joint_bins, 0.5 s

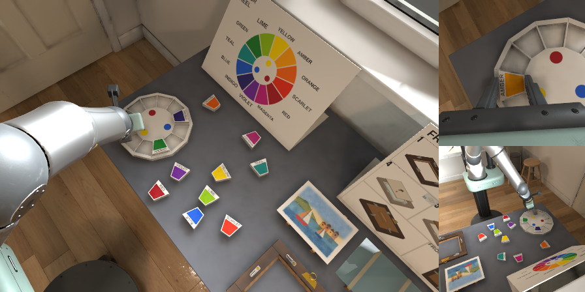R joints 0 50 29 109 4 7 127, 524 286 34, 17 44 -88, 91 -41 -3, 42. Torso joints 462. Camera 457 -178 771, 29 30 -91, 76 -65 3

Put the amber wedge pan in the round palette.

124 127 124 131 128 121 128 75 128
